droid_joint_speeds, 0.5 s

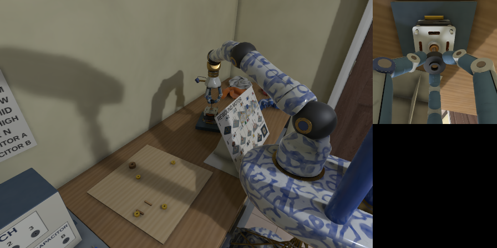R joints 22 64 -28 52 26 70 56, 581 -346 158, -1 -1 -100, -19 -98 1, 26, tips 0 -22 146, 18 10 146, -19 10 146. Torso joints 590. Base. Camera 65 635 681, 49 -69 -53, -82 -58 0

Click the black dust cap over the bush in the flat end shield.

[0.01, 0.07, 0.02, 0.01, 0.01, -0.09, -0.01, 0.92, 0.000, 0.000, 0.000, 0.000, 0.000, 0.000, 0.000, 0.000, 0.000, 0.000, 0.000, 0.000, 0.000]
